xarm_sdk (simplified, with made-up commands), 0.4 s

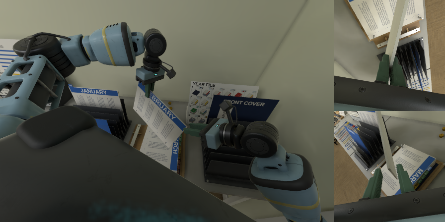R 377 100 320, 10 86 -50, 95 -23 -19, 30. L 431 324 360, -13 15 -98, -97 20 16, 5. Base. Head 30 45. Camera 102 41 682, 61 35 -71, 50 -87 0
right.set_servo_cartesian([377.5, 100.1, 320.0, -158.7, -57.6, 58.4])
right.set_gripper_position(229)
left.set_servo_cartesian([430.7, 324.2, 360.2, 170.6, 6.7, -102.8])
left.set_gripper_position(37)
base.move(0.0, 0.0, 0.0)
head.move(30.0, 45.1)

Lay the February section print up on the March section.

right.set_servo_cartesian([387.3, 146.5, 304.2, -162.6, -55.5, 63.6])
left.set_servo_cartesian([431.7, 326.8, 362.8, 170.4, 6.9, -103.8])
left.set_gripper_position(0)
